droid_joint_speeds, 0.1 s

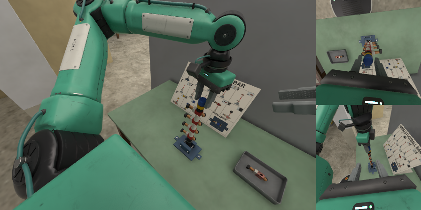R joints 139 45 -114 123 149 -33 149, 437 -17 437, 7 81 -59, 100 -8 1, 46. L joints 124 41 -102 119 118 -88 53, 451 147 332, 0 0 -100, 36 93 0, 39. Torso joints 533. Base. Camera 116 55 608, 54 48 -69, 66 -75 0

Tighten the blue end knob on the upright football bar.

[0.00, 0.00, 0.00, 0.00, 0.00, 0.00, 0.01, 0.58, 0.27, -0.05, -0.31, 0.00, 0.13, 0.19, 1.94, 0.65, -0.004, 0.000, 0.000, 0.00]
